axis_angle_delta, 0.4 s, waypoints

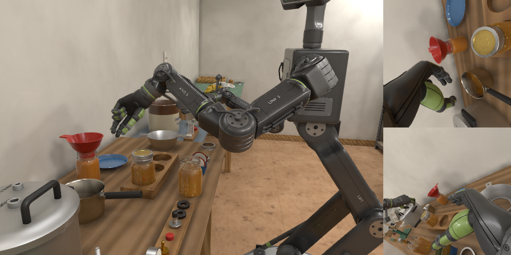R 463 -125 227, 0 99 -16, 100 0 -1, 96, tips 15 -12 123, 21 106 124, 4 106 125, -13 107 122, -28 104 102. L 611 343 236, 29 71 -64, -78 57 27, 32, tips 15 -23 124, 23 -69 125, 6 -71 124, -10 -40 66, -21 -39 59. Base. Camera 231 1159 500, 18 -94 -27, -98 -19 1

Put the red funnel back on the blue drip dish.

right thumb: 0.0 0.0 0.0
left position: 3.2 -3.1 0.5; rotation: -0.85 -0.46 0.27 28.7; gripper: 3.0; thumb: -0.1 0.0 0.0; index: 0.0 0.0 0.0; middle: 0.0 0.2 0.0; ring: 0.0 0.0 0.1; little: 0.0 0.0 0.1
base: 0.0 0.0 0.0
